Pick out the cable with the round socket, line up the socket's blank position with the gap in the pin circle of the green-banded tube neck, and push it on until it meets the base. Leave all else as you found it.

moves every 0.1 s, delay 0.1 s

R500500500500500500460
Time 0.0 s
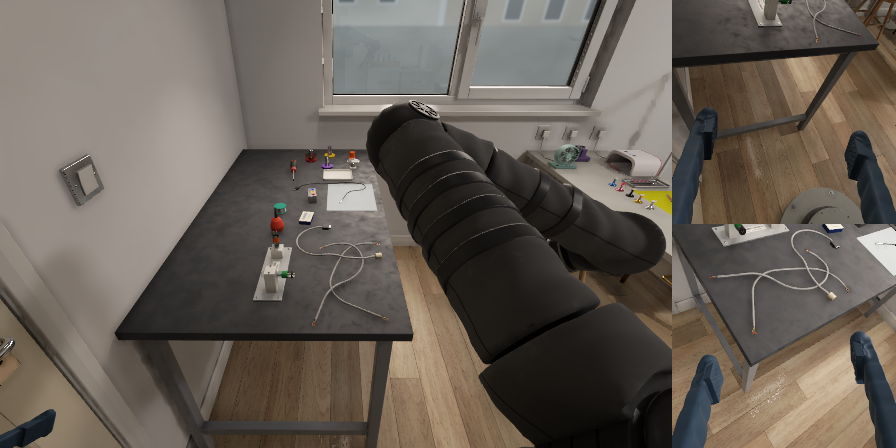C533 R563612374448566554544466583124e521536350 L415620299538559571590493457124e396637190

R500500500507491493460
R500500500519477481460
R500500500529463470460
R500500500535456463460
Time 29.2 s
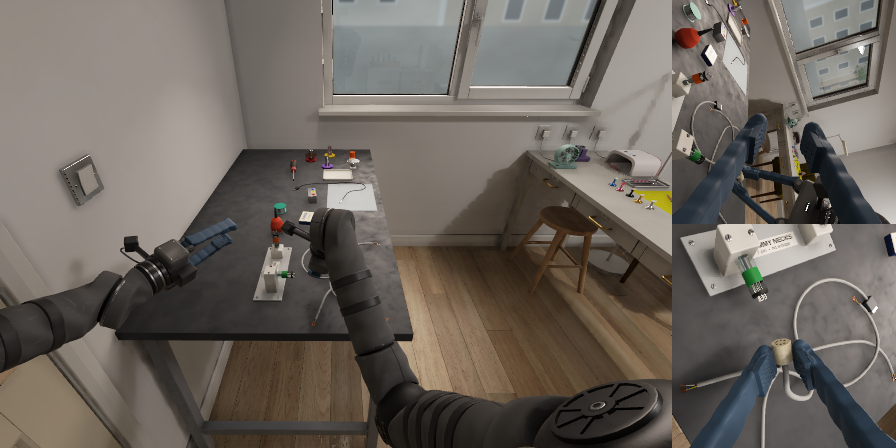C533 R486644411485581557524448582016e527637310 L439605400551506586541411481034e387568269

R499511511521498485500
R499511511521498485500
R498512510521497486500
R495512509519497487500
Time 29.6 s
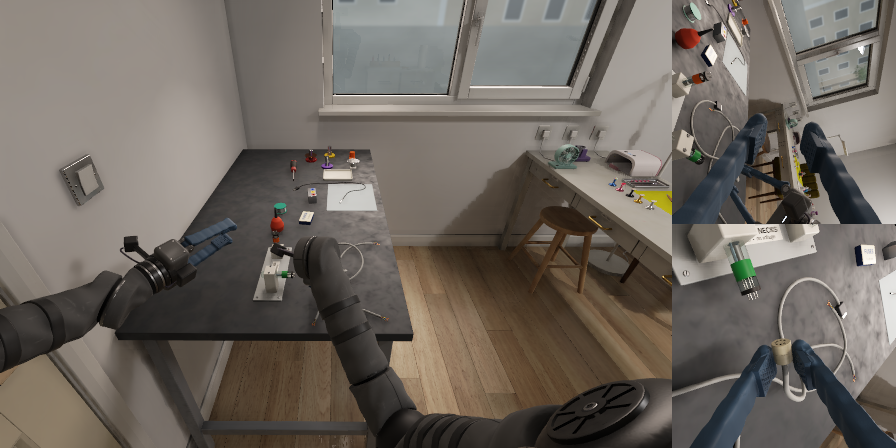C533 R486648415496568573512428568016e527641302 L439605400551506586541411481034e387568269

R491512507516498490500
R486512505511498493500
R483511503507499496500
R483510501
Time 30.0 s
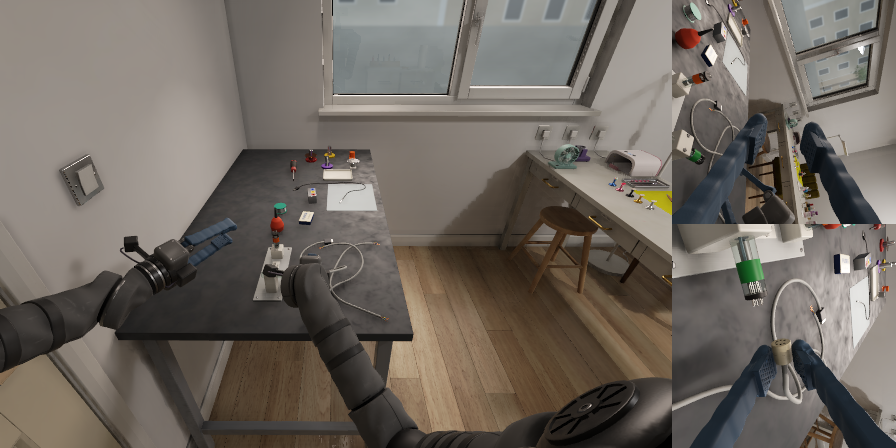C533 R483651417501556583502417556016e527643298 L439605400551506586541411481034e387568269

R486508501
R491505500
hold
hold
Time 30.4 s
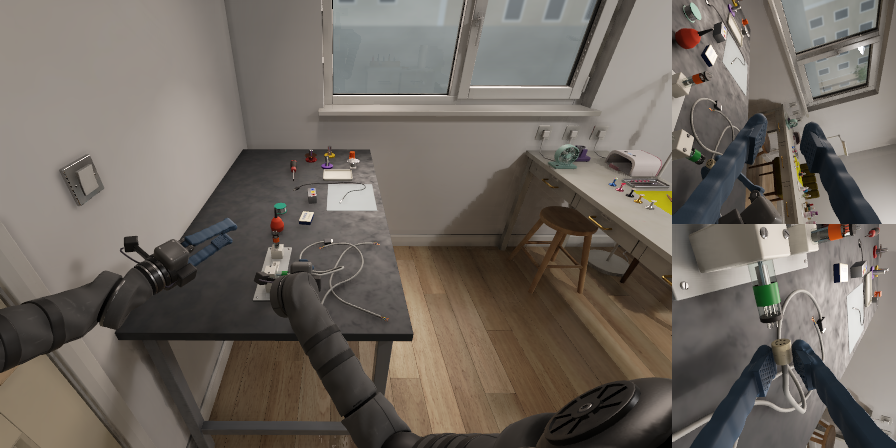C533 R479654417501554584501416554016e525642298 L439605400551506586541411481034e387568269

hold
hold
R496501500498499499500
R493502500497498498500
R492501500
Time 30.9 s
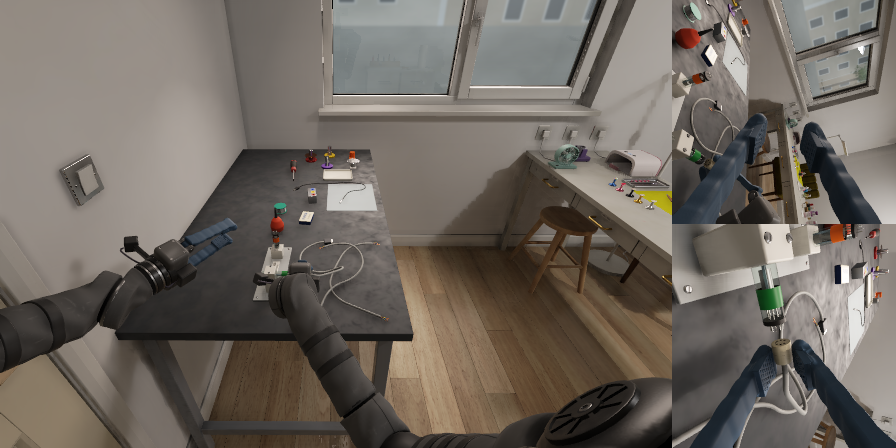C533 R478654417501555584501416555016e524642298 L439605400551506586541411481034e387568269

R493501500
R494500500
R495500500
R494500499
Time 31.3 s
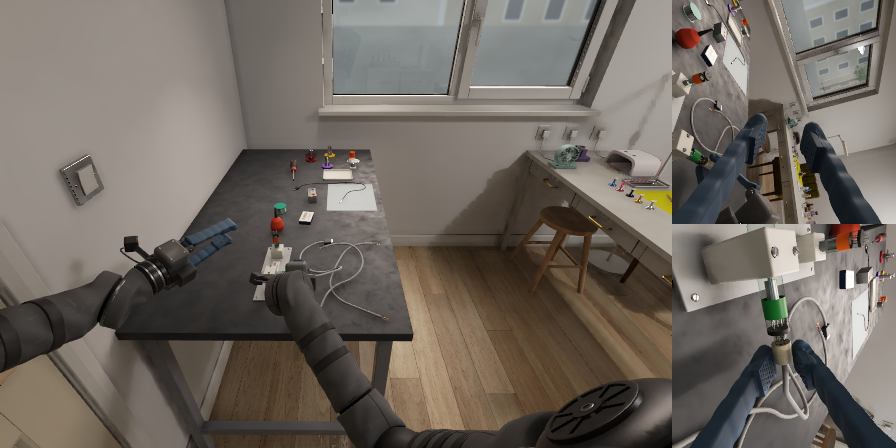C533 R476654417501556583499417556016e523641299 L439605400551506586541411481034e387568269

R494500499
R491500499
R490500499
R488500498
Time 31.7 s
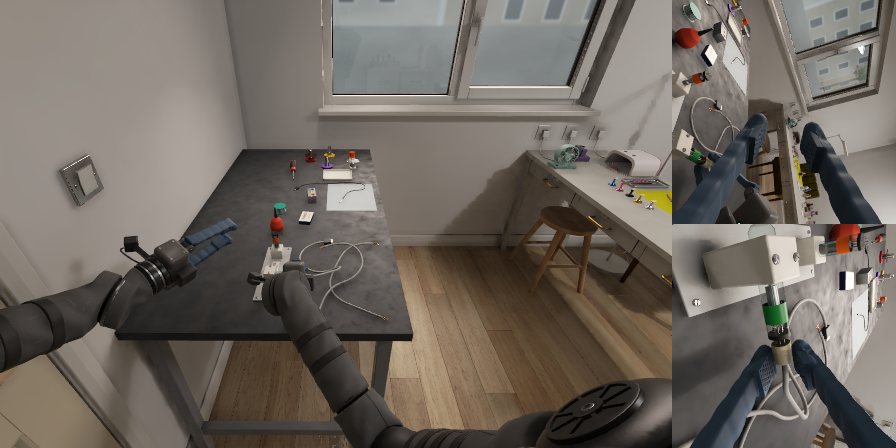C533 R475654417501556583499417556016e522641299 L439605400551506586541411481034e387568269

R487500498500498501500
R487500498
R487500498 L500500501
hold
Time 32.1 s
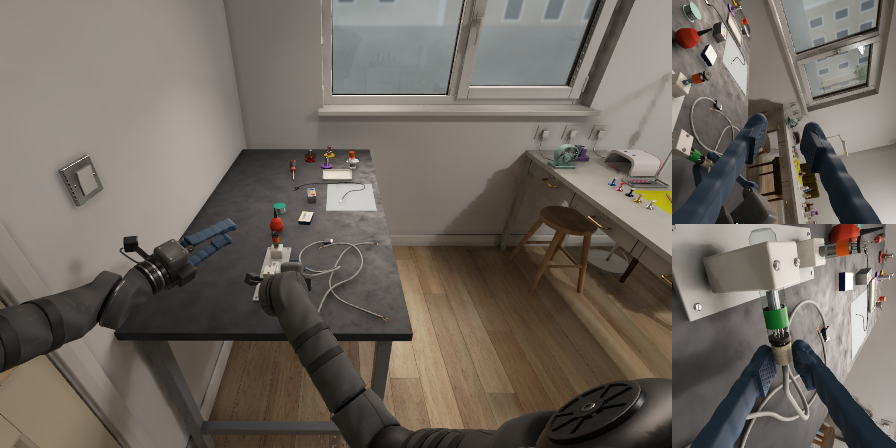C533 R473654417501556583499417556016e521641299 L438605400551506586541411481034e387568269

hold
L499501500
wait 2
R493500499
R496500499499499500500
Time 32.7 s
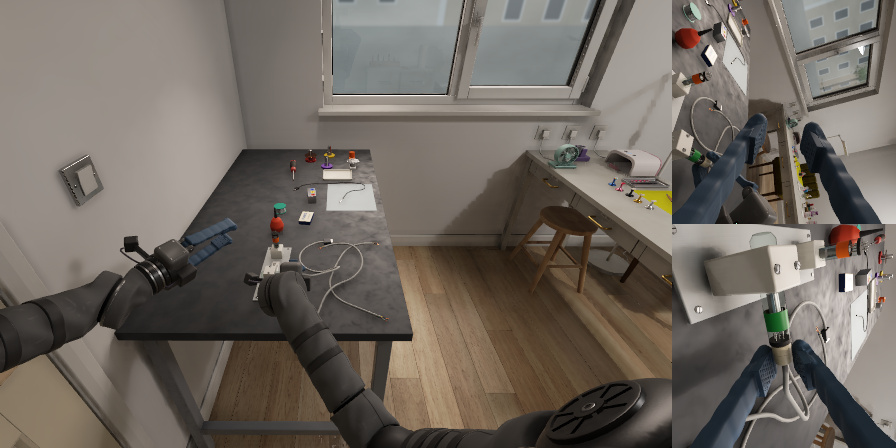C533 R473654417501556583499417556016e521641299 L439605400551506586541411481034e387568269

R499501500
R501501500
R501501500
R501501500500500500500 L500500500
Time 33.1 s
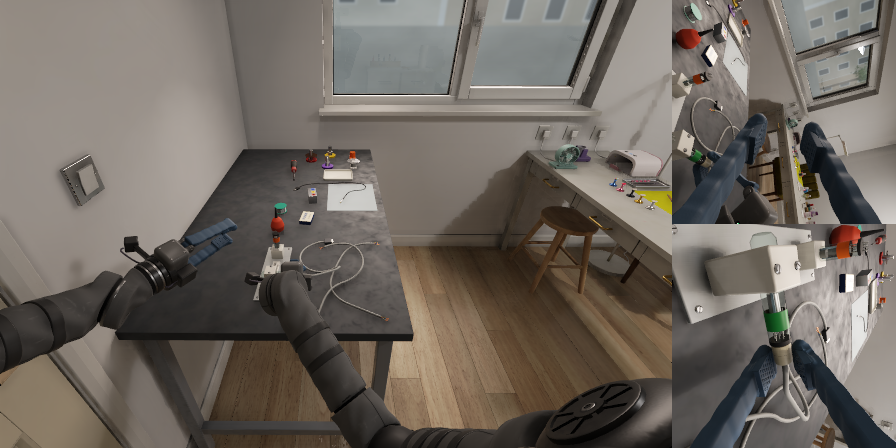C533 R474654417501556583499417556016e522641299 L439605400551506586541411481034e387568269

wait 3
R500501500
R499501500500500500528
hold
hold
L500500500
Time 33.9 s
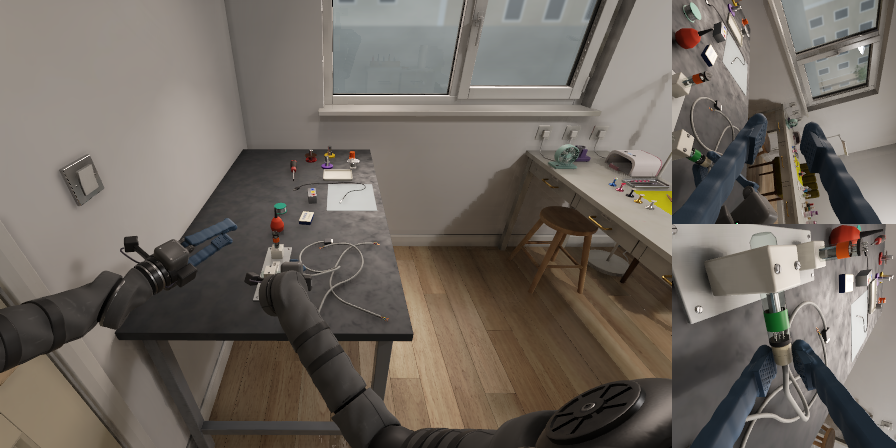C533 R474654417501556583499417556025e522641299 L439605400551506586541411481034e387568269

hold
hold
R500499500
R500497497
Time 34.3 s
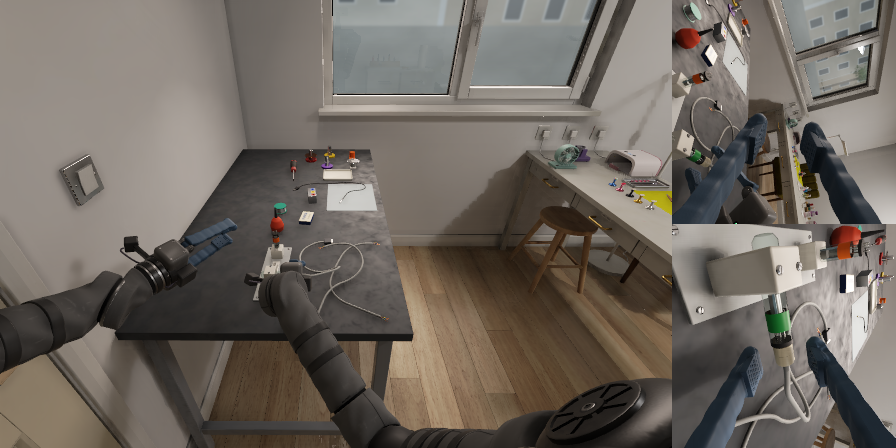C533 R474654417501556583499417556044e521641299 L439605400551506586541411481034e387568269

R500495494
R501491488
R502486481
R503478474
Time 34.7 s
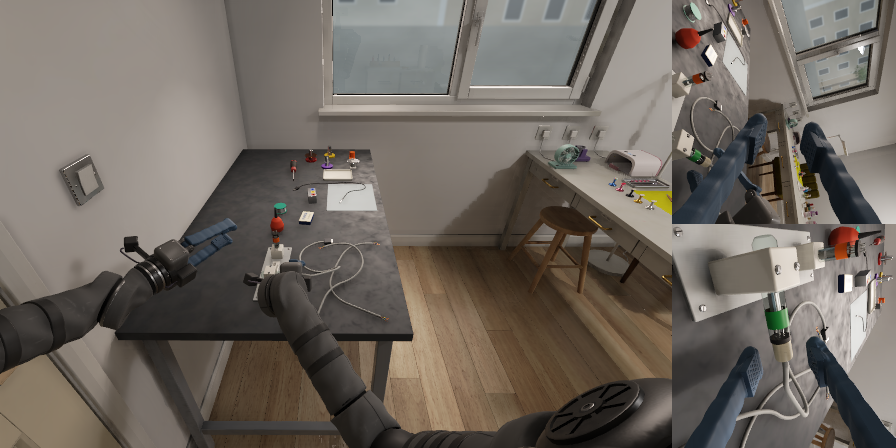C533 R474652414501556583499417556044e522642297 L439605400551506586541411481034e387568269

R504471469
R505462465
R506458464
R506456465
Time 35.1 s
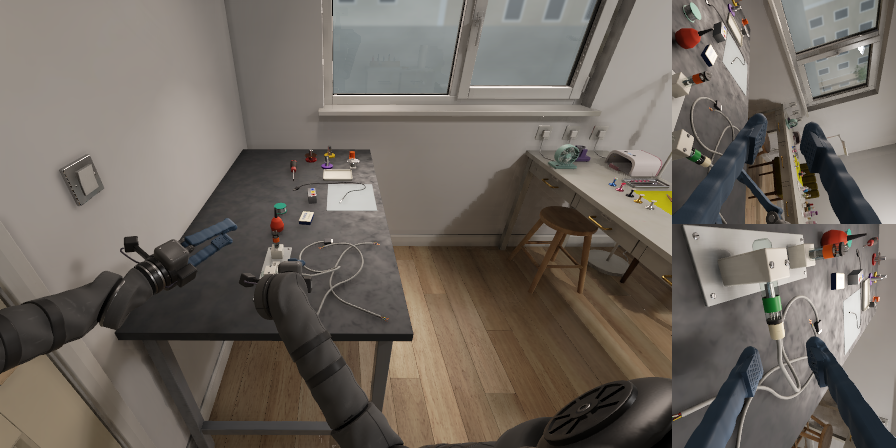C533 R475642404501556583499417556044e521643292 L439605400551506586541411481034e387568269

R506459469
R505468476
R504477483
R502487490
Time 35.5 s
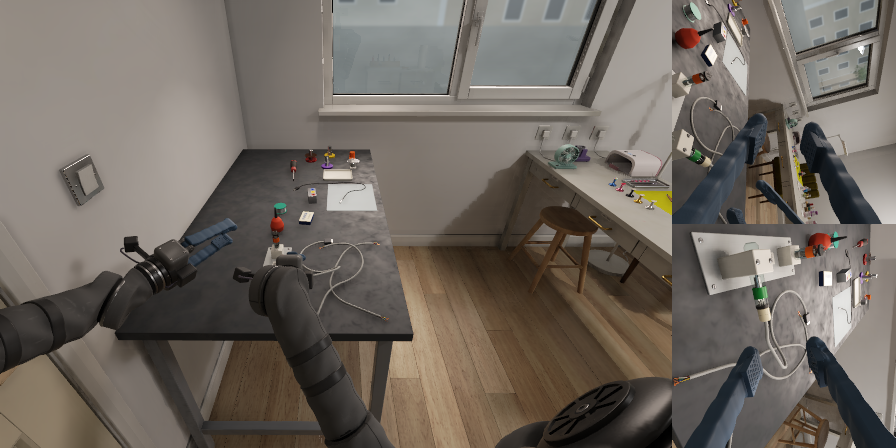C533 R477631396501556583499417556044e519644289 L439605400551506586541411481034e387568269

R501493495
hold
hold
R500500500
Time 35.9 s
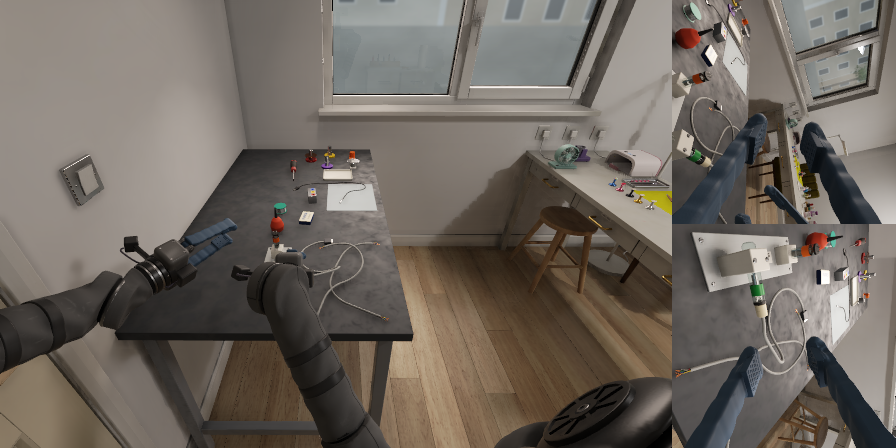C533 R477629394501556583499417556044e518643289 L439605400551506586541411481034e387568269

hold
hold
hold
hold
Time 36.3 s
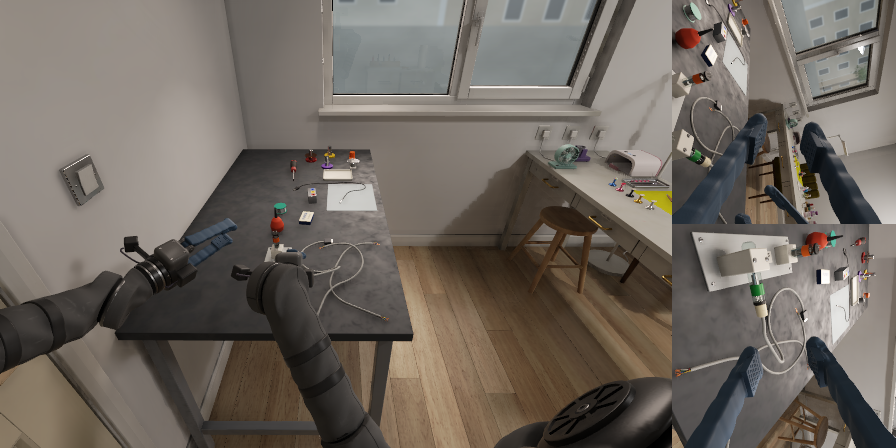C533 R477629394501556583499417556044e518643289 L439605400551506586541411481034e387568269

hold
hold
hold
hold
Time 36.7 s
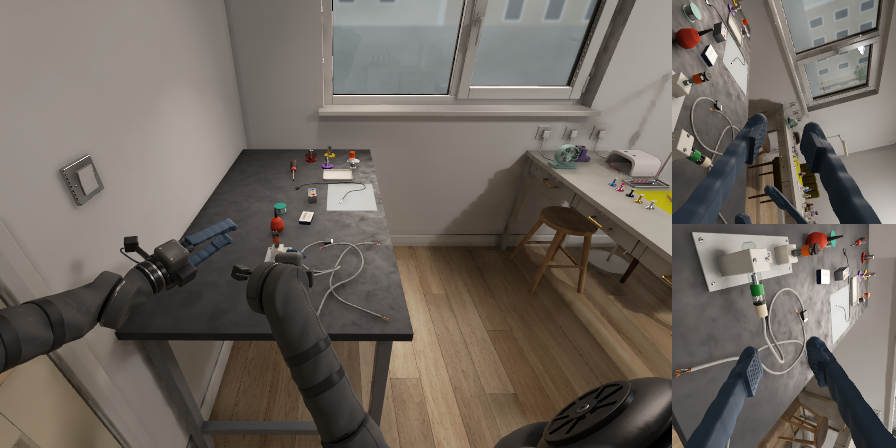C533 R477629394501556583499417556044e518643289 L439605400551506586541411481034e387568269

done
